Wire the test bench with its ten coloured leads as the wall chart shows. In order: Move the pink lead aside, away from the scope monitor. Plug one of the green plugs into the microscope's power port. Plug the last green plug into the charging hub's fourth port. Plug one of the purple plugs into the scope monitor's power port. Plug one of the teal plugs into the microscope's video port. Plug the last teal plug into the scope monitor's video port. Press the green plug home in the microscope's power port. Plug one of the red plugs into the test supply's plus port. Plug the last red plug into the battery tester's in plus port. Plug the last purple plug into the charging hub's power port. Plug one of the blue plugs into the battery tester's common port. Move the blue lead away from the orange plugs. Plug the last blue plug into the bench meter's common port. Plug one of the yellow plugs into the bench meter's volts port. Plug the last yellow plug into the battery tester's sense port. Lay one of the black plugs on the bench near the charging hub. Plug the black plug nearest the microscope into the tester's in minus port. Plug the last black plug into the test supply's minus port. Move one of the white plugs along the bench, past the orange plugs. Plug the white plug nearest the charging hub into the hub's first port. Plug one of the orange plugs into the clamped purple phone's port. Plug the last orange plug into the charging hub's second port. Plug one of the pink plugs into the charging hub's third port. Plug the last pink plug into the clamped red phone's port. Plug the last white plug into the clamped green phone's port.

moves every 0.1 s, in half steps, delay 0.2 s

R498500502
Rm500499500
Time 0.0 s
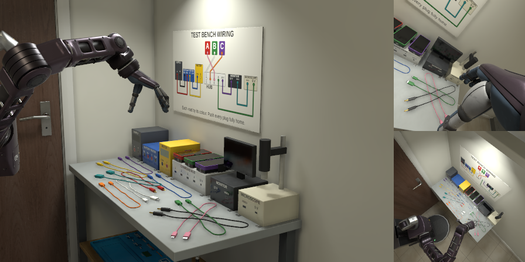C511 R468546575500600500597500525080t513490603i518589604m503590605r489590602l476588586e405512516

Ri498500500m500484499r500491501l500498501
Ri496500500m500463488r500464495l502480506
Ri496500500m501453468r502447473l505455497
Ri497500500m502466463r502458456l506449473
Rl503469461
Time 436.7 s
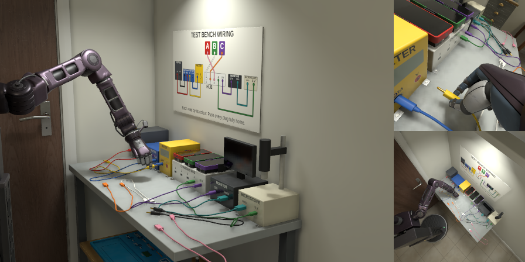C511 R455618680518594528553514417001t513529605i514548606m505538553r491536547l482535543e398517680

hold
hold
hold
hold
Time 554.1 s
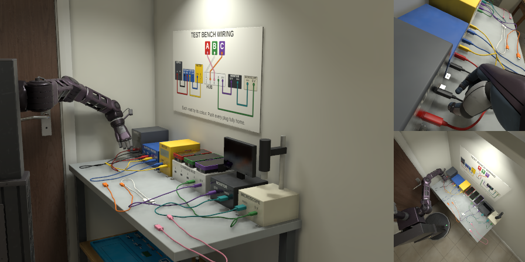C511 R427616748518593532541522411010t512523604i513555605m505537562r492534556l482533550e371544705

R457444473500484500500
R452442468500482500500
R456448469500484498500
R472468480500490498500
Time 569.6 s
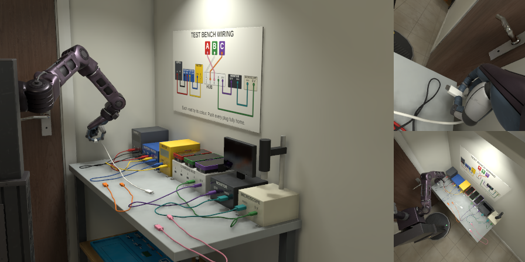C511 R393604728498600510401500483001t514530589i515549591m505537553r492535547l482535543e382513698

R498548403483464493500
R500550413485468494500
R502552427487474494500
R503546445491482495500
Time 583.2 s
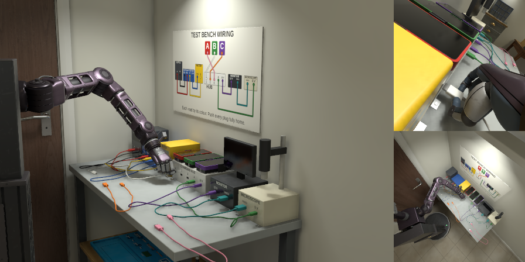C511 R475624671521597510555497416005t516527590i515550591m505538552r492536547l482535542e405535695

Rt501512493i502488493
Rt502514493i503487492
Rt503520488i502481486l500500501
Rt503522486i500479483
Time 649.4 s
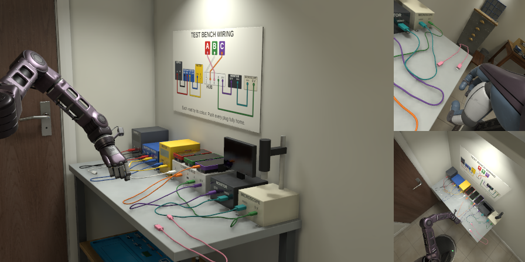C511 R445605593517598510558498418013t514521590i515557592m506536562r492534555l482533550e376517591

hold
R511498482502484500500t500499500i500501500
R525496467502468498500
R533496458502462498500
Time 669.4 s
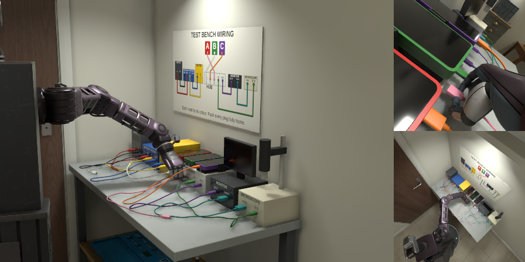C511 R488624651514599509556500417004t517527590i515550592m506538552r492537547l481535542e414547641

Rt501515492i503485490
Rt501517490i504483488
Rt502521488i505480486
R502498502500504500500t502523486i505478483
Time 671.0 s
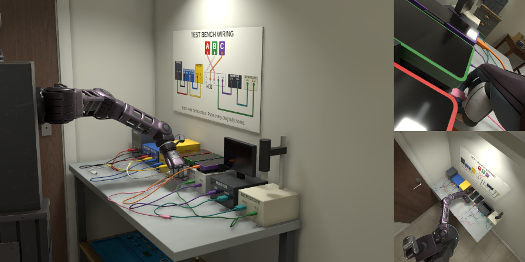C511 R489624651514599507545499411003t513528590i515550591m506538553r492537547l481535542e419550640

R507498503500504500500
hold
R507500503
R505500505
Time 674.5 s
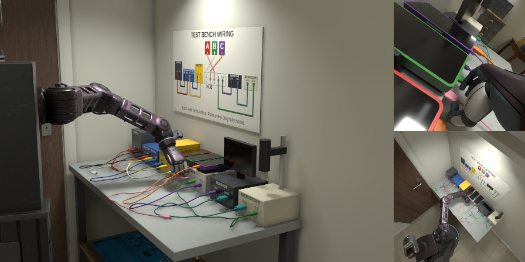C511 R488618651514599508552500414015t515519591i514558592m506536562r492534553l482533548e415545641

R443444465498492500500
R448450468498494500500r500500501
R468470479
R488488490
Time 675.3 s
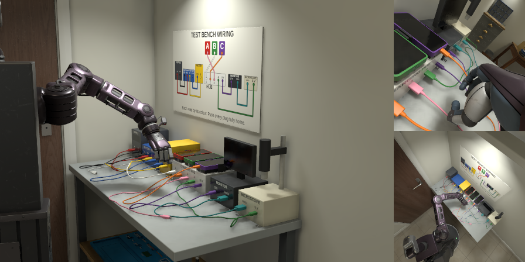C511 R475605643513599508556500417013t514522591i514558592m506536562r492534555l482533550e399529640

R496496464500514500500t499489501i499512500
R494496428498530502500t499483507i499520510
R495496408498538502500t499481512i499519514
R496496405499540504500t501485511
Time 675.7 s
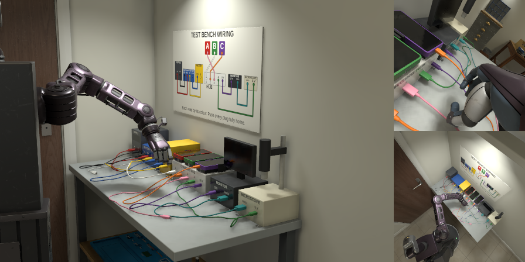C511 R475605641513599508554500416016t514519591i514561592m506536562r492534555l482533550e399528640

R496494405499540504500t500491506i500504503
R494494406498542502500t499496502
R494496406500540502500
R495496408500540502500
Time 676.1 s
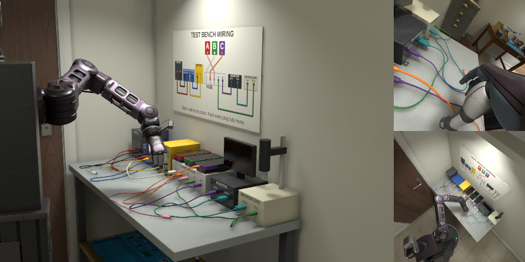C511 R474604619512599503524500403048t514498604i513581605m506536562r492534555l482533550e404525639

R495496408499540504500
R494496406499540504500
R496496405498540502500
R495502408500538502500
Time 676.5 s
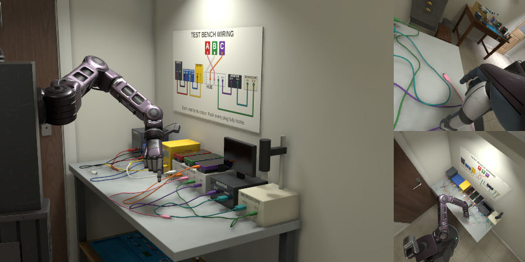C511 R474604602511599500499501400049t512497604i513581605m506536562r492534555l482533550e413522638

R494528416500536502500
R495558432500530502500
R499582460
R498584486500506500500
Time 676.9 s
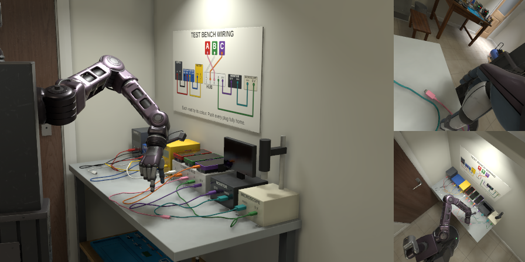C511 R473607582509600498469501405049t512497604i513581605m506536562r492534555l482533550e428522635

R496556499
R496520501500500500500
hold
hold
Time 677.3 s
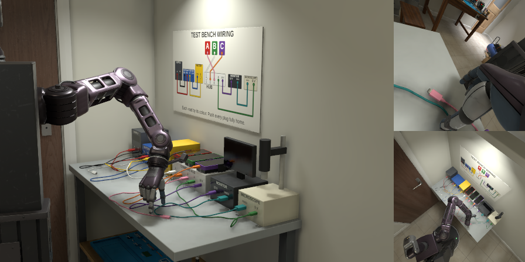C511 R473621579508600497465500406049t512497604i513581605m506536562r492534555l482533550e437532634

R518498477488500504500
R535498454479500508500
R542500446475500510500
R537504453479500510500
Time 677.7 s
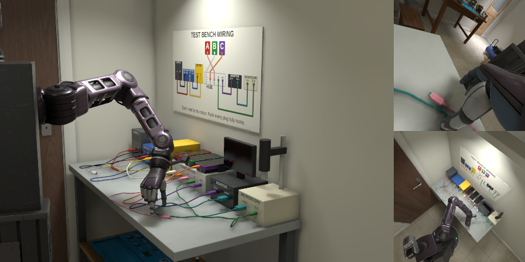C511 R475621575506599492465495406049t512497604i513581605m506536562r492534555l482533550e438534634

R525512465485500505500
R514520477490500502500
R505522491
R498518498498500500500
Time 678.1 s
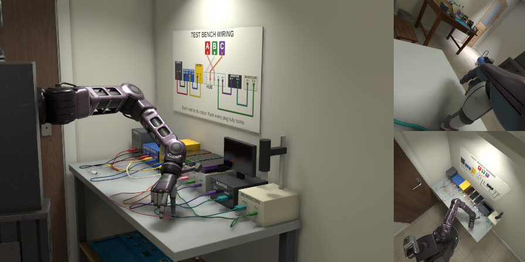C511 R482623567501598479465480408049t512497604i513581605m506536562r492534555l482533550e444545631

R489510506
R482506513
R476506516
R473506519t495499500
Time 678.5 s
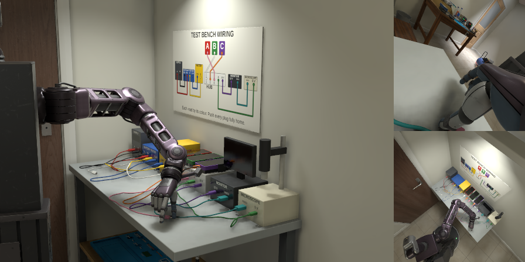C511 R482625566501597477465479409049t516497604i513581605m506536562r492534555l482533550e444549631

R473504519t493499500
R475504518
R479504520t491498499
R485506521t491498499e477510510
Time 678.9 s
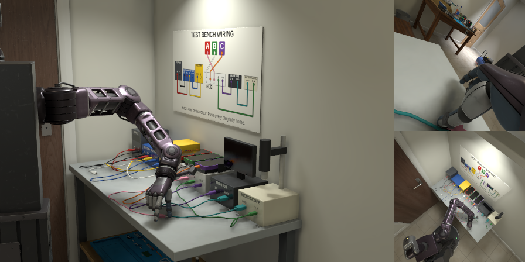C511 R477625569501597478465480409048t517498605i513581605m506536562r492534555l482533550e440547633

R496506523
R506506525t492497499
R513506526t493495498
R515504526t495493498
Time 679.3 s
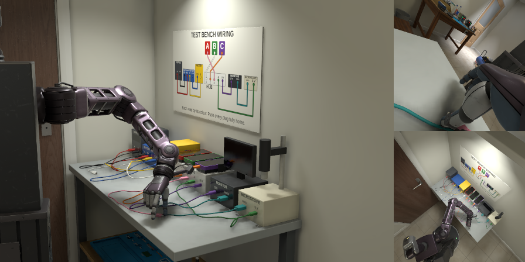C511 R476625573501597478465480409045t512501605i513581605m506536562r492534555l482533550e437548635

R514504524t498491498
R514502522t502495499i500498498
R509490517t506503495i500489488
R501476506502500500500t505510488i500489487
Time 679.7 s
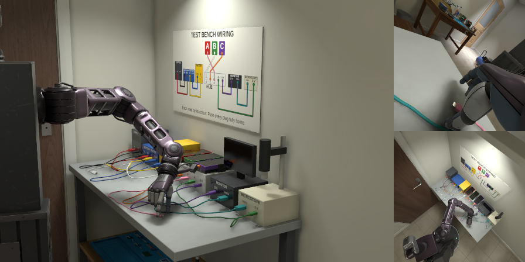C511 R478625577501597478465479409045t507501604i513581605m506536562r492534555l482533550e436548635

R484474499512500496500t503511487i501491489
R469484495521500492500t501509491i501491496
R463490494527500489500t501509496i501490499
R466492493525500490500t501511499i500495500
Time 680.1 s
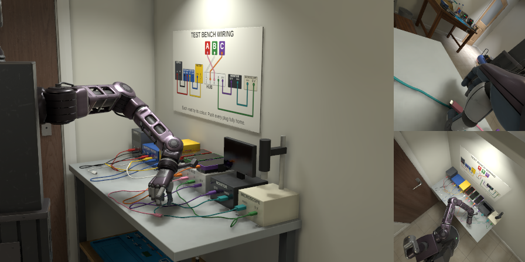C511 R478622579502598483465485408029t513510592i513567592m506536562r492534555l482533550e436544635

R479494495515500493500t500504500i500495500
Ri500497500
R496500501
Rt500502500
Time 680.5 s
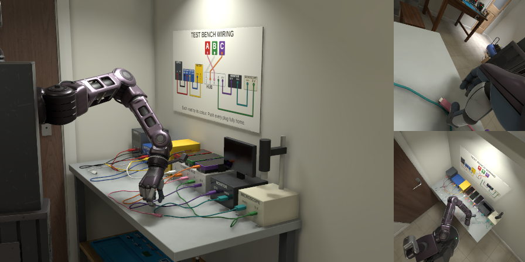C511 R473621579508600497465500406016t514519591i514559592m506536562r492534555l482533550e437533634

Rt501503500
Rt501505498i501495498m500500499r500500499l500500499
R496498499498502500500t500495500i499507500m499500500r500499500l500499500
R484500499490508504500t499485504i498519507
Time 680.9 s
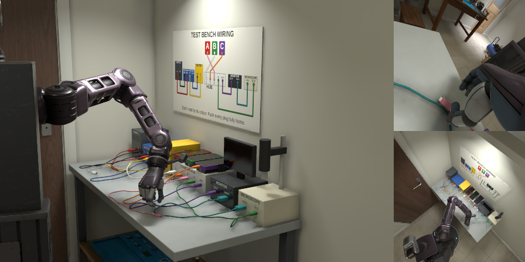C511 R472621579508600497465500406014t514520591i514557591m506536562r492534555l482533550e437533634

R469500499485512507500t498481510i498522511m500500501r500500501
R475500498487510504500t499485509
Rl500501500
R498500498t500497502
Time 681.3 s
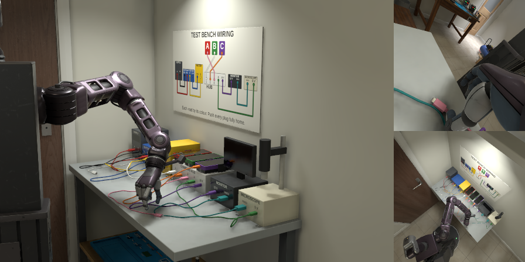C511 R469621579505599489460492409038t513505597i512576600m505536562r492533556l482532550e434536636

hold
hold
R496500501498502502500
R482500499491508506500
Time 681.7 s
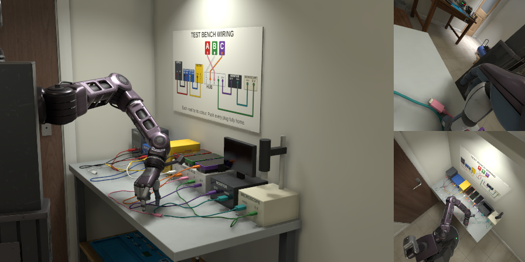C511 R468621578504599488459490409044t513500601i512578602m505536563r492534556l482533550e433537636

R469504499485512509500
R471512499487510506500
R484522499490508504500
R492524499
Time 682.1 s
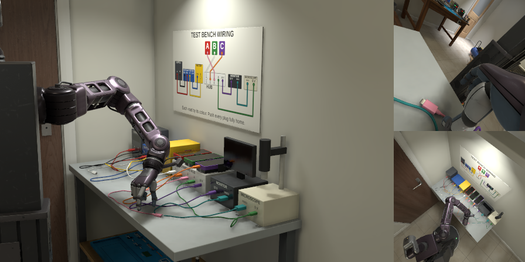C511 R464622578500598481454483413044t513500601i512578602m505536563r492534556l482533550e431540637

R497520496
R496510488
R493504481
R492502475
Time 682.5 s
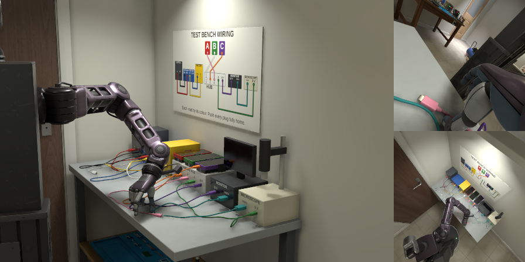C511 R463626578498597477452479415044t513500601i512578602m505536563r492534556l482533550e431545637

R491500473
R493500473
R492500475
R492500475
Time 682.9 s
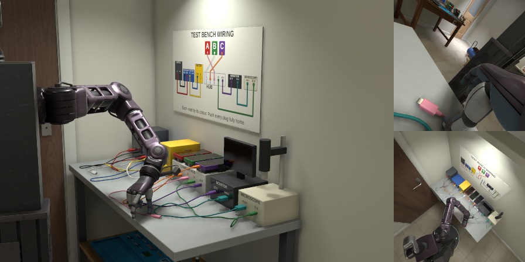C511 R462626574498598478452480414045t512500601i512578602m505536563r492534556l482533550e433545636

R492500475
R494500475
R492498475t500503499i500496496
R493486483t501512491i501488490
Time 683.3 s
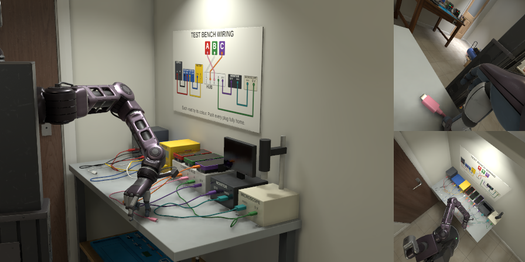C511 R460626568498598478452480414045t512500601i512578602m505536563r492534556l482533550e435545636

R499472496502500500500t501512490i501489491
R507474515509502494500t501509492i501491494
R513484528518504489500t501507496i501492498
R516492536524504486500t500506499i500495500
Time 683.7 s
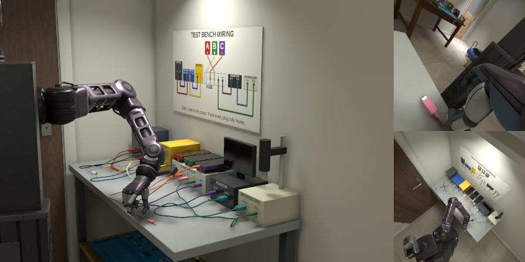C511 R460623566498598479452480414029t513510594i513567593m505536563r492534556l482533550e436543635

R516494534524504486500i500495500
R510496521515502491500t500502500i500496500
hold
Rt500503500
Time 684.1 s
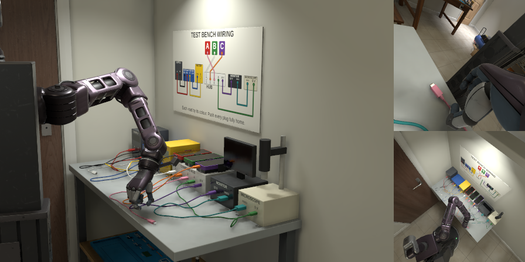C511 R463621573506600493449497414018t514517591i514560592m505536563r492534556l482533550e438533633

Rt500504500
Rt500501499i500498499r500500499
Rt500505498i501493497m500500498r500500498l501500498
Rt500501500i500498500m500501500r500500499l501500500
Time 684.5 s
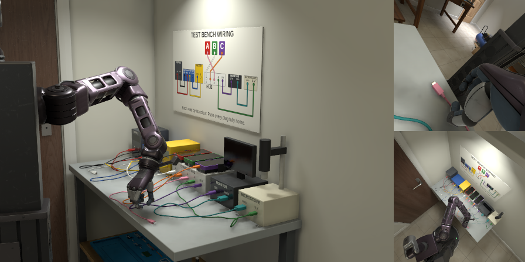C511 R464621574507600495449500414013t514521591i514557591m505536563r492534556l482533550e439531633

R498500500t501505499i501496499m500500498r500500499l500500499
Rt500499501i499504502m500500501r500500501l500500501
hold
hold
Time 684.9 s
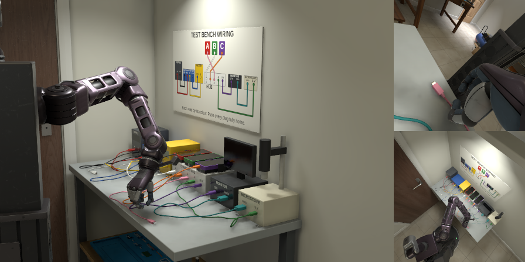C511 R464621574507600495449500414009t514523590i515553590m505537562r492534555l482533549e439531633

R505508491500516500500
R511518484500530500500
R517524479502538500500
R515526479502536498500
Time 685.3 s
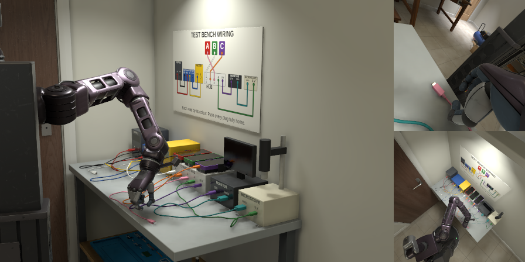C511 R465622573507600495443500418011t514522590i514556592m505536562r492534555l482533550e440532633

R510528484500526498500
R505532491500514500500
R499530496500506500500
R498522498
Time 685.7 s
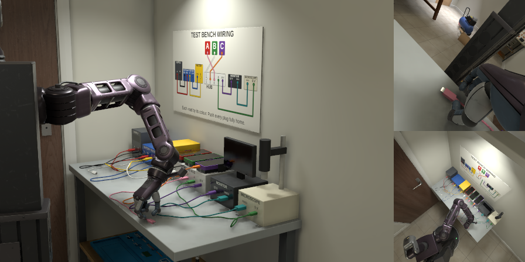C511 R468627570506600494427500431011t514522590i514556592m505536562r492534555l482533550e450538628

R498512500
R500508500t501504501i501496501
Ri500496501
hold
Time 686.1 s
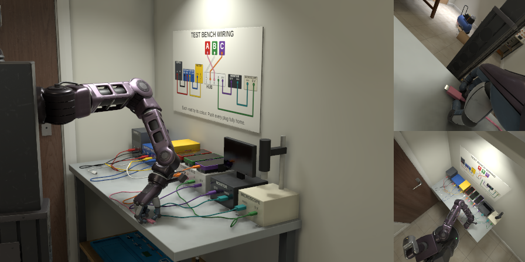C511 R468631569506600493425500433011t514522590i515556591m505536562r492534555l482533550e452541626

Ri500496501
Rt500503501
Ri500496501
Rt500497501i500496501
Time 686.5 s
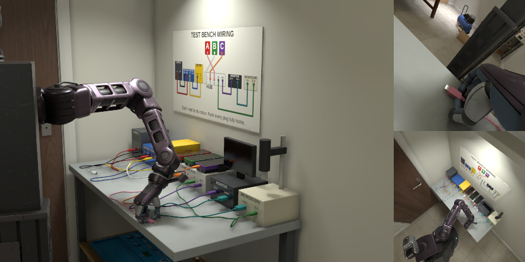C511 R468631569506600493425500433006t514525590i515551591m505536562r492534555l482533550e452541626

Rt500499501i500500501
Rt501507497i501494497m500500499r500500499l500500499
Rt502515493i502489493m500500497r500500497l500500498
Rt503519490i504484490
Rt503517492i502485491m500500497l501500498
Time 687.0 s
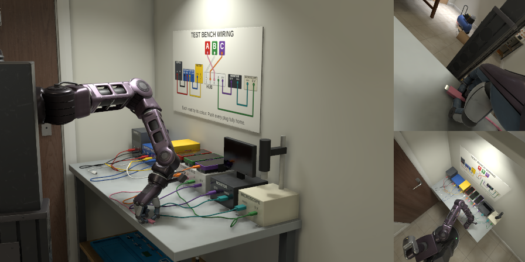C511 R467631569506600493425500434004t514526590i515549591m505536562r492534555l482533550e452541626

Rt503517492i500484491m500500497r500500498l501500498
Rr500500498
Ri503485492m500500497r500500498l500500498
hold
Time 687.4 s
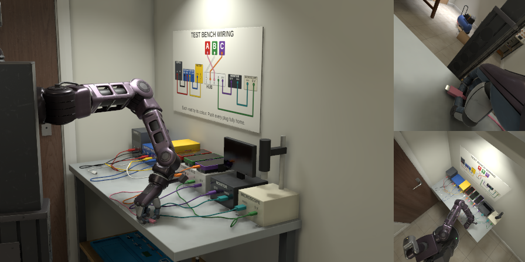C511 R468632569506600493425500433001t514529588i516548589m506536559r492534553l483533548e452541626

R496498501i503485491m500500497r500500498l500500498
R492488501
R486474498
R479462495t504517490m500501499r499501498l500501499e485478509
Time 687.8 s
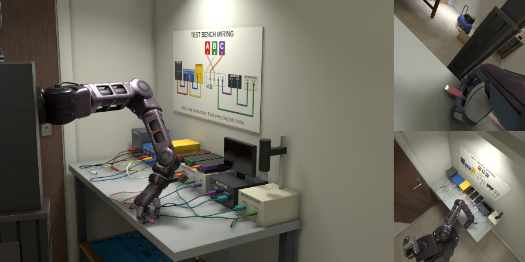C511 R468632569506600493425500433001t514529589i516548590m506537555r492534550l482533545e452541626

R466456493e481472509
R451454488e474464515
R443448487500498500500
R444438493500494500500t502517491r500501499l500501499
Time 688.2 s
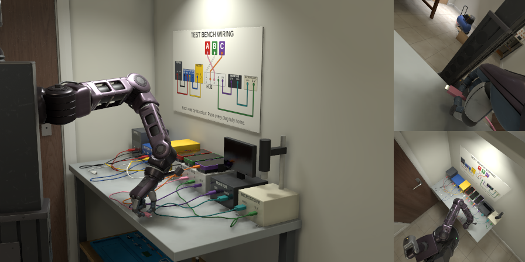C511 R465626569506600494425500433001t515529589i516548590m506537553r492534548l482534544e449536628

R458430503498488498500
R478424514496482499500
R493420521496478499500
R498416527497474496500
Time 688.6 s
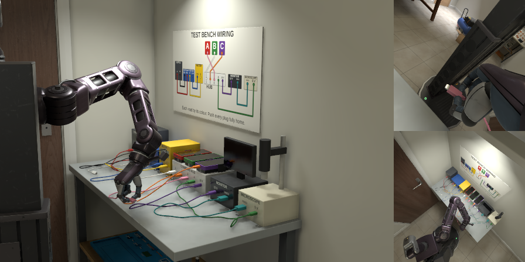C511 R454614567507600494427501431001t515529589i515548590m506537553r491535547l482535543e440525631

R498420525497474496500i504484489r500501500
R500420522495476497500
R501438518496482499500
R500470510
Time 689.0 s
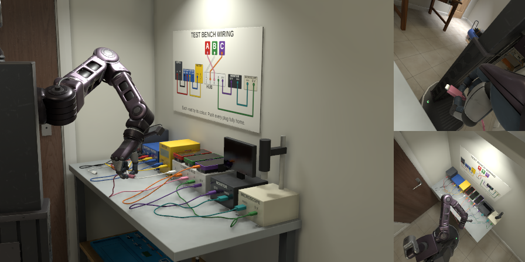C511 R453596572511599494442501419001t515529589i515548591m506537553r492535547l482535543e421514635

hold
hold
hold
R498498498
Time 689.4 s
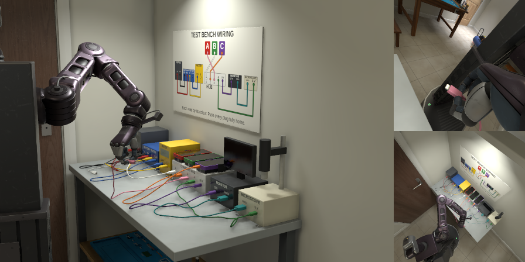C511 R453588575512599493448500415001t515529589i515548590m506537553r492536547l482535543e412511635

B506502500
B517505500
B530508500
B541511500
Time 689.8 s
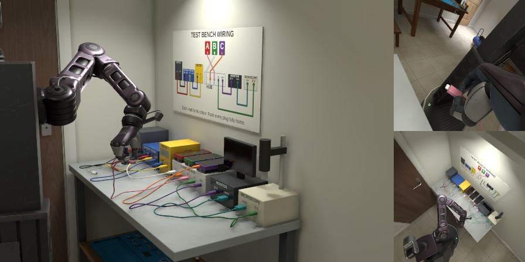C511 R453588575512599493448500415001t515529589i515548590m506537553r492536547l482535543e412511635

B551514500
B557516500
B561517501
B562517501
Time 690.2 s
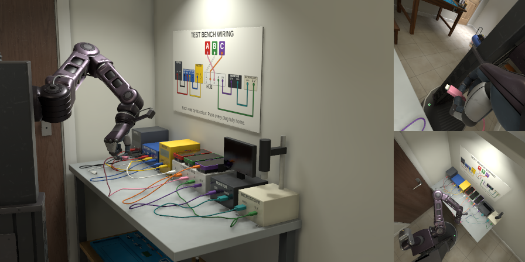C511 R444588590512599493448500415001t515529589i515548590m506537553r492536547l482535543e403511650

B561517500
B558516500
B552514500
B543511500
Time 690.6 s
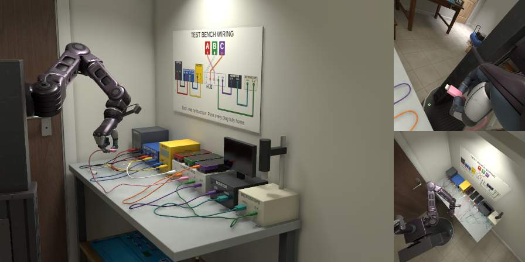C511 R432588610512599493448500414001t515529589i515548590m506537553r492536547l482535543e389511673

B533509500
B521506500
B509503500
hold
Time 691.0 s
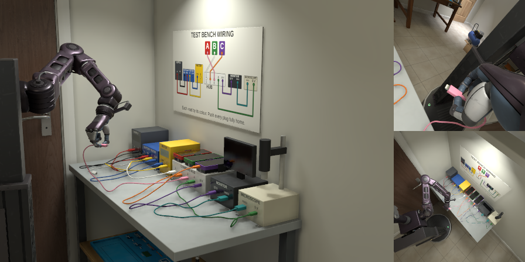C511 R420588631512599492448500414001t515529589i515548590m506537553r492536547l482535543e380511690

hold
hold
hold
R516502513500486498500
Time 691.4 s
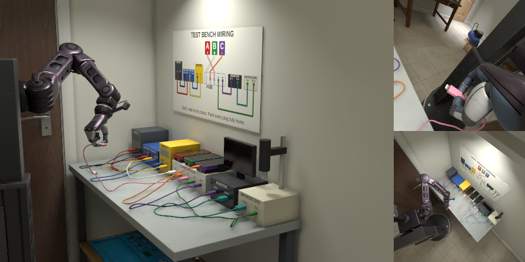C511 R419588632512599493448500415001t515529589i515548590m506537553r492536547l482535543e378511692

R536506522500470498500
R545508529500464498500
R545508529500462498500
R545508529500462498500
